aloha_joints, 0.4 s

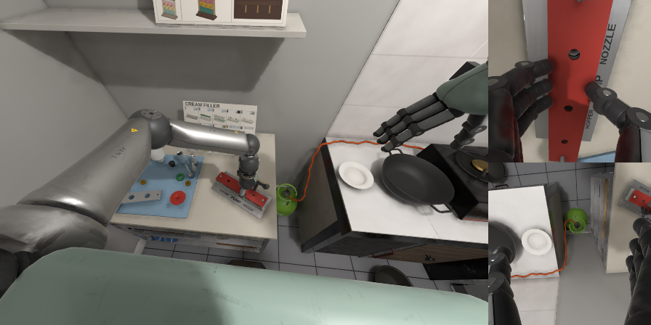R joints 170 47 -146 117 -83 46 47, 410 -344 1360, 0 0 -100, 0 100 0, 126, tips 0 -75 145, 23 74 147, 0 74 147, -23 74 147. L joints 80 11 -112 85 -65 -9 137, 490 26 902, 1 0 -100, -89 46 -1, 34, tips 0 26 144, 23 -26 146, 0 -26 147, -23 -26 147. Torso joints 891. Base. Camera 129 5 1609, 60 6 -80, 10 -99 0
[1.391, 0.187, -1.948, 1.480, -1.143, -0.158, 2.394, 0.27, 0.000, 0.026, 0.144, 0.023, -0.026, 0.146, 0.000, -0.026, 0.147, -0.023, -0.026, 0.147, 2.962, 0.813, -2.551, 2.035, -1.456, 0.798, 0.817, 1.00, 0.000, -0.075, 0.145, 0.023, 0.074, 0.147, 0.000, 0.074, 0.147, -0.023, 0.074, 0.147, 0.891, 0.000, 0.000, 0.000]

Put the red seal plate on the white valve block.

[1.384, 0.177, -1.949, 1.456, -1.141, -0.153, 2.384, 0.15, 0.000, 0.015, 0.141, 0.023, -0.020, 0.145, 0.000, -0.020, 0.145, -0.023, -0.020, 0.145, 2.962, 0.813, -2.551, 2.035, -1.456, 0.798, 0.817, 1.00, 0.000, -0.075, 0.145, 0.023, 0.074, 0.147, 0.000, 0.074, 0.147, -0.023, 0.074, 0.147, 0.891, 0.000, 0.000, 0.000]
